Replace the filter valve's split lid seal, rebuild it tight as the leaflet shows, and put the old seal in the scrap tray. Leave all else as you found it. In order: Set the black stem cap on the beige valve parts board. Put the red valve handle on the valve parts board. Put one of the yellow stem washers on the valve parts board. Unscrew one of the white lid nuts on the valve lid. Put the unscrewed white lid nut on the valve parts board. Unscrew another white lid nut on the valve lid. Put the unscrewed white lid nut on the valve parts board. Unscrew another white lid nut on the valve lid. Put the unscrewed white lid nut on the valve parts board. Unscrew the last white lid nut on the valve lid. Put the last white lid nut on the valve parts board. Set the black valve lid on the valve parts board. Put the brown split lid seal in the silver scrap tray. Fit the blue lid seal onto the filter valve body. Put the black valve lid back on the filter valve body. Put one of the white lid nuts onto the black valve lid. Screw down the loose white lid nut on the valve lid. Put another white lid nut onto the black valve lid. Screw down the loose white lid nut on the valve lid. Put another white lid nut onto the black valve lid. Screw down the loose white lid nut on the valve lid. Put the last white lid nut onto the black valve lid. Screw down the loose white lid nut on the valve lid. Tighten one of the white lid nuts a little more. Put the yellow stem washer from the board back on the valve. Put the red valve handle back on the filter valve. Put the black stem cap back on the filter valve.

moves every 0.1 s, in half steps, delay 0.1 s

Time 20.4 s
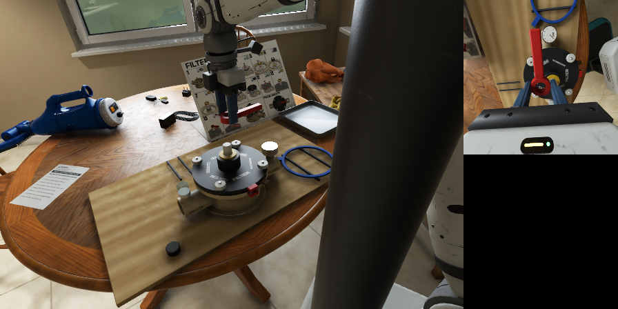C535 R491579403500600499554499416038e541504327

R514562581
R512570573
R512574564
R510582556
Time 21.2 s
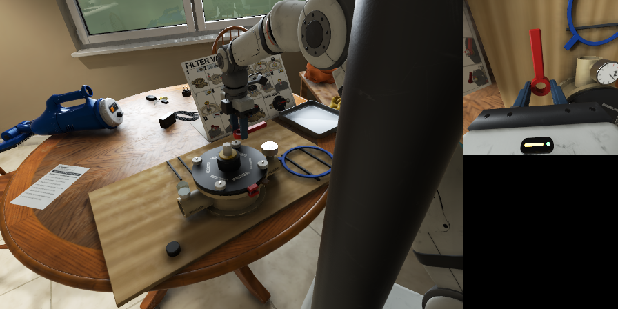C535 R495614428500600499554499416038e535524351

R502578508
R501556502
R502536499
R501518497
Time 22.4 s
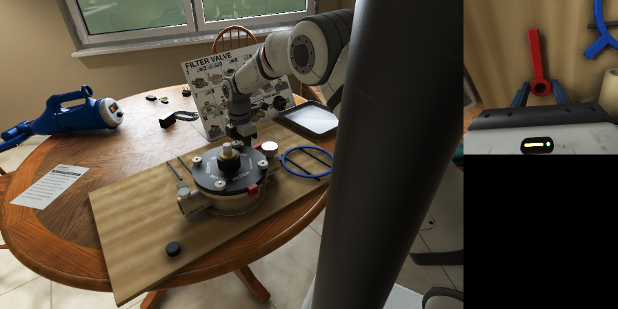C535 R495628429500600500554500416050e534529355

hold
hold
R499478498
R499452498500500500513
R498426496
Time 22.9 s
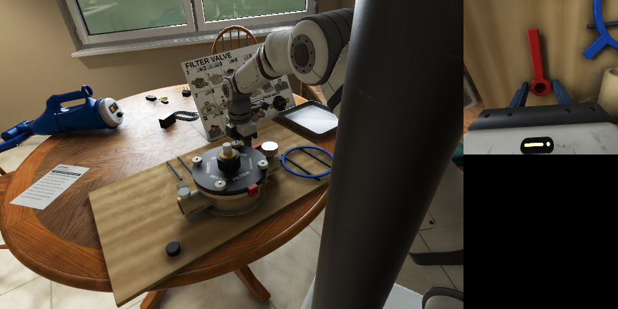C535 R495625429500600500554500416050e535527354

R498412492
R495408478
R494410463
R490418448
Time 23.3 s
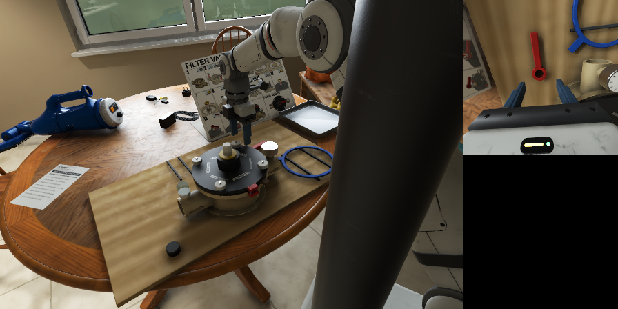C535 R494604424500600501554501416063e537518346

R490426439
R487434430
R485442422497498499500
R485452417
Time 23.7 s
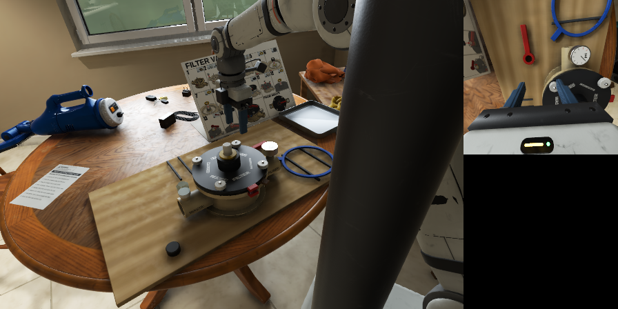C535 R492589409500600500554500416063e540508333

R485460413
R485472408
R485486413
R487506434
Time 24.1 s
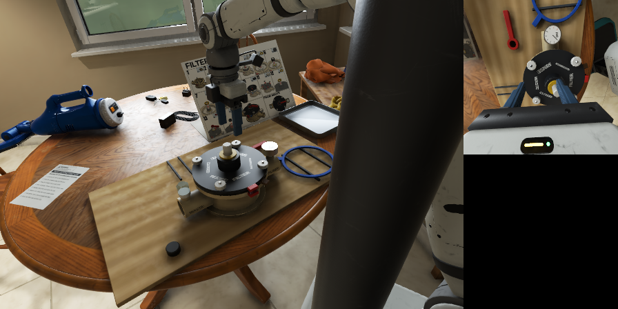C535 R489583390500600500554500416063e543500319

R493518458
R497514481
R499506494
hold
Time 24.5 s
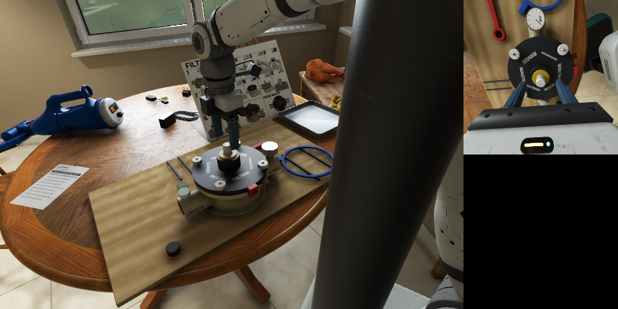C535 R488585384500600500554500416063e544499316

hold
R500512500
R503524501
R503530501
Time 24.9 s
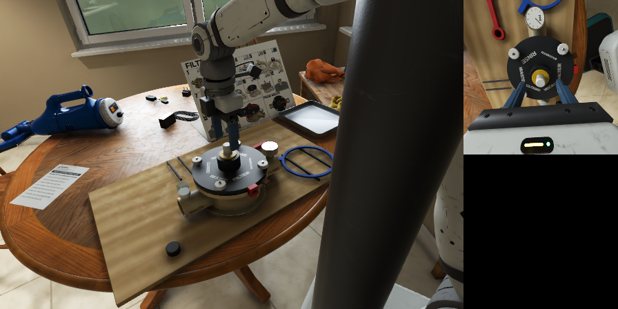C535 R488588384500600500554500416063e543499317

R500530500
R500528500
R500522500
R500512500
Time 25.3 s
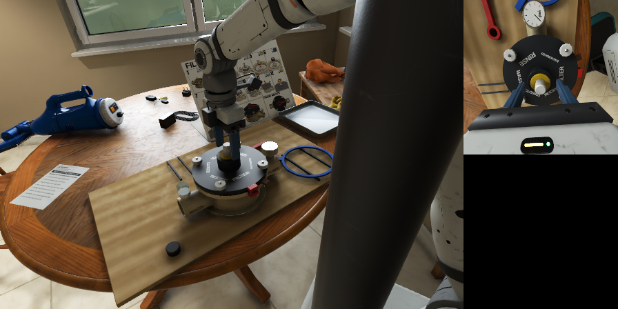C535 R488594384500600500554500416063e542500318

hold
hold
R500498500501500502468
hold
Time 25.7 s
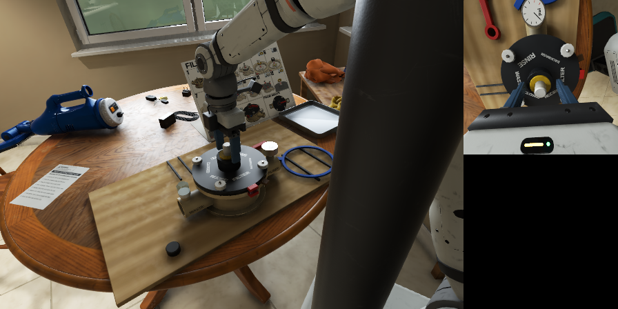C535 R488595384500600500554500416063e542500318

R502500499
hold
hold
hold
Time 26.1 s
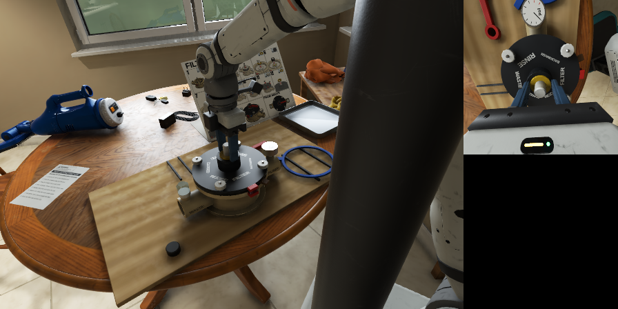C535 R488595384499600500554501416043e542500318

hold
hold
R500482500
R500462500
R500434500
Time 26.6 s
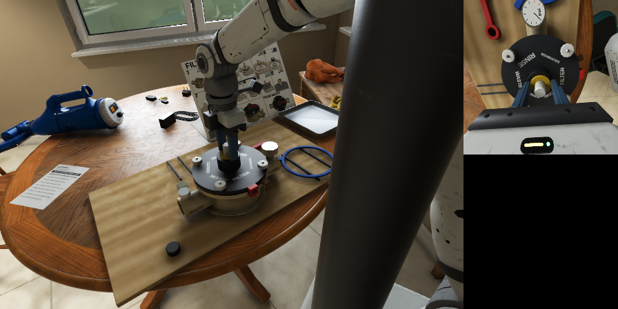C535 R488591384499600500554501416042e543499317

R497420506
R480448538
R461492571
R452532587499500498500
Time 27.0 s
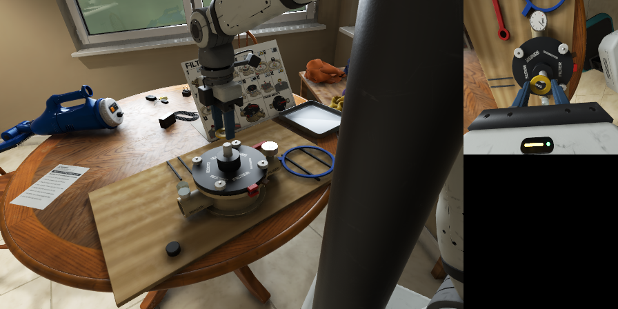C535 R485580389499600500554501416042e540502321

R455550585
R458562579
R460572574
R463580567
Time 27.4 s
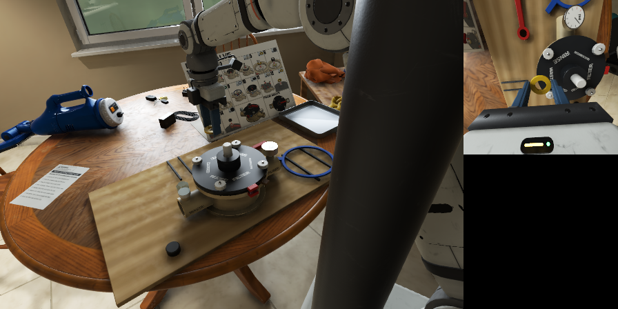C535 R474593409500600500554499416042e529515337

R467586561
R473594551
R479598541
R486598528
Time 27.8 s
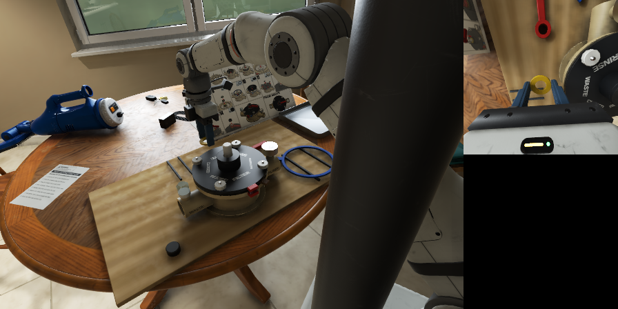C535 R469610419500600500554500416042e522530349

R491590516
R496566505
R500542500
R500520500
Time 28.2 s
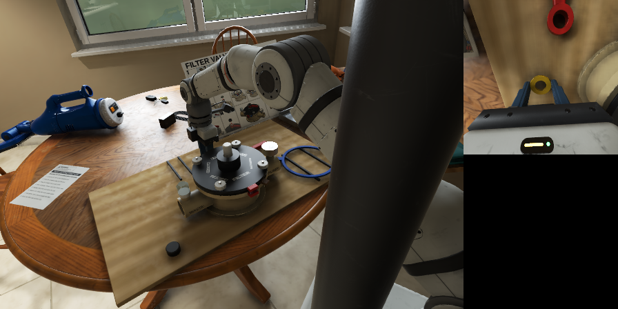C535 R467626422500600500554500416042e519537353

hold
hold
hold
R500502500500500500515
R500502500500500500512
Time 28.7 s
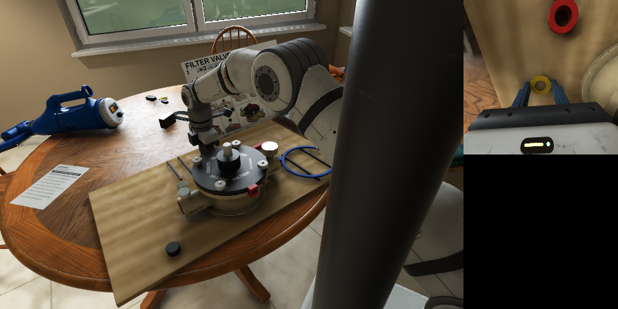C535 R467628423500600500554501416046e519537353

hold
R501502497
hold
hold
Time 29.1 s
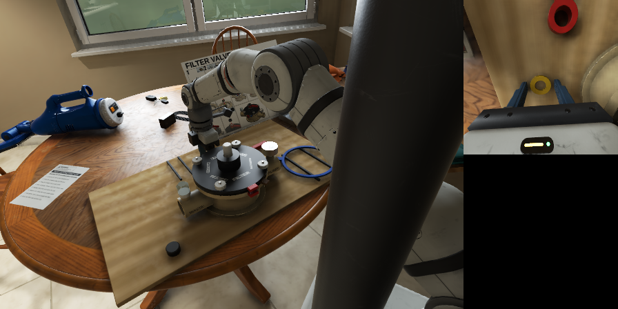C535 R467628423500600500554500416054e519537353

hold
hold
R500474500500498500500
R499444498500494500489
R502414495501490502500
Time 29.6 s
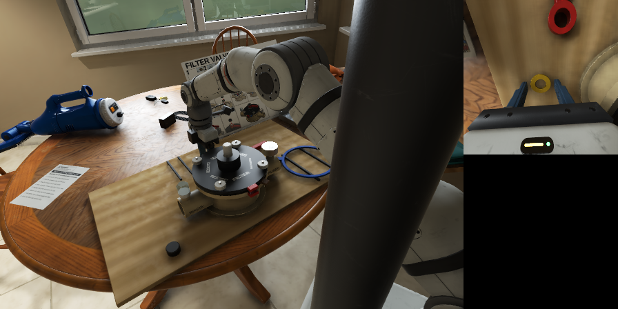C535 R467622422500600500556500417054e520535352

R504402486500486500500
R507396471500486500500
R509402454500486500500
R516412437500486500500
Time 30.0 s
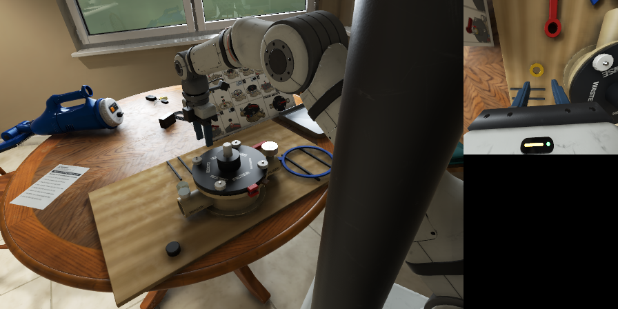C535 R469598414500600501565501424043e524524344

R521424425499486498500
R524436414499486498500
R523448408498486501500
R527460402498486501500
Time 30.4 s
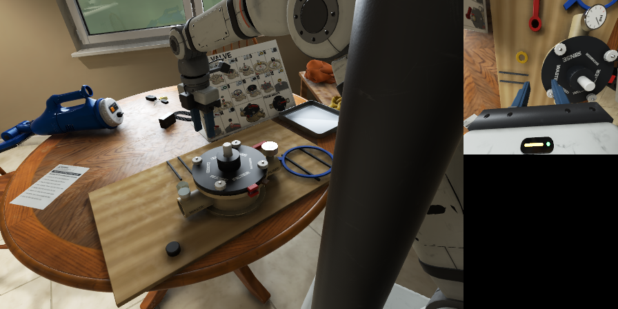C535 R474585396499600500573501432043e532509329

R527472399499486498500
R527488395499486498500
R527504395498486501500
R527528402498486501500
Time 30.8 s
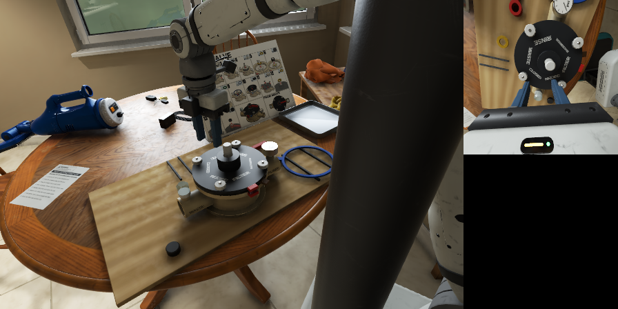C535 R480584373499600501580501440043e542498312

R523548415499488498500
R515556447499490498500
R507552476500492500500
R502532492
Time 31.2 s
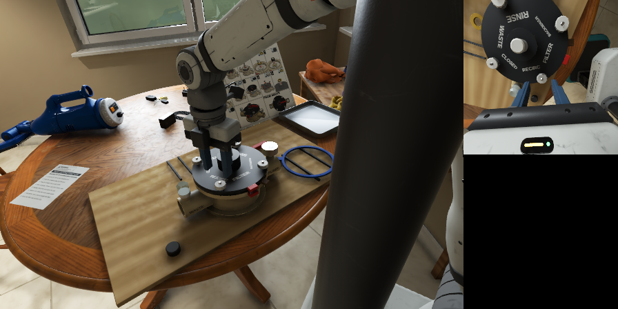C535 R483596363500600501584501446043e545496307

R501510497
hold
R500500500
hold
R500508500
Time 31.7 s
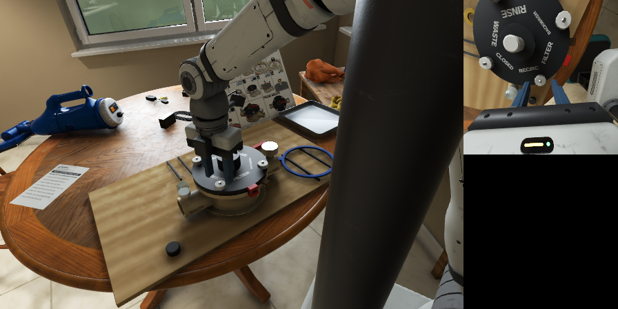C535 R483596363500600501584501446043e545496307

R500518500497498499500
R500522500
R500522500500500500500
R500518500
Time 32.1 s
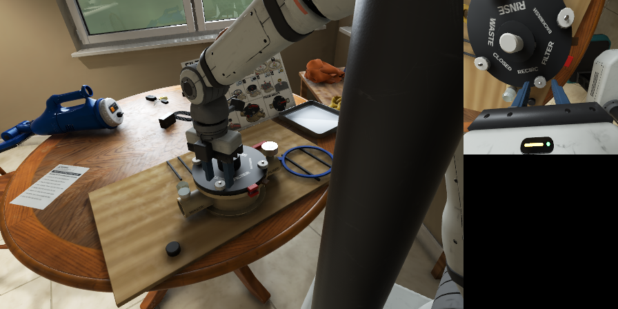C535 R483600363500600499585500447043e543497309

R500516500
hold
hold
R500498500500500500470
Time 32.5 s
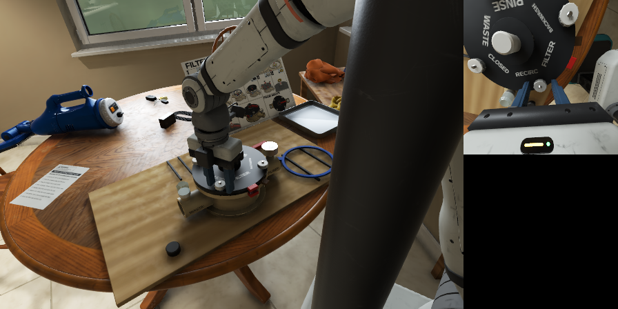C535 R483602363500600500584500446043e542497309

R500500500
hold
hold
hold
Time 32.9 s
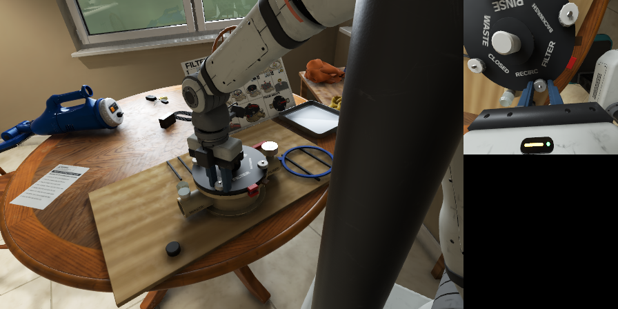C535 R483602363500600500584500446024e542497309

hold
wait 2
R502500499500456500500
R502500499500412500500
R502500499500398500500
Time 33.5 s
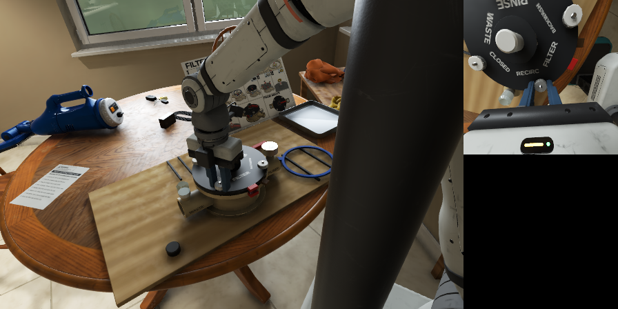C535 R483602363500600500594500466024e542497309

R502500499500396500500
R500500500501396502500
R500500500501396502500
R500500500501396502500
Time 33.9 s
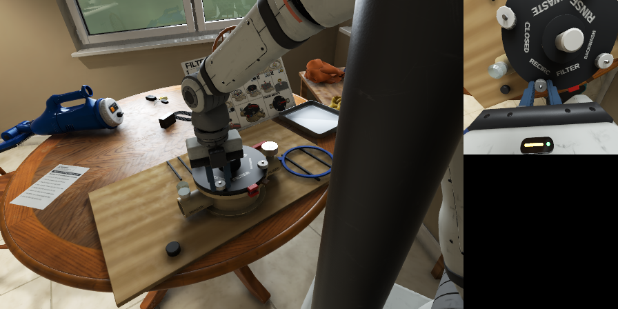C535 R483602363500600500591500542024e542497309

R500500500501396502500
R500500500501396502500
R499500498501396502500
R499500498501396502500
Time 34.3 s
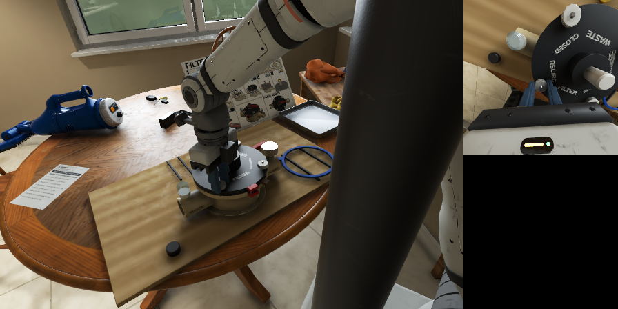C535 R483602363500600500534500594024e542497309

R499500498501396502500
R499500498501396502500
R499500498501396502500
R499500498501396502500
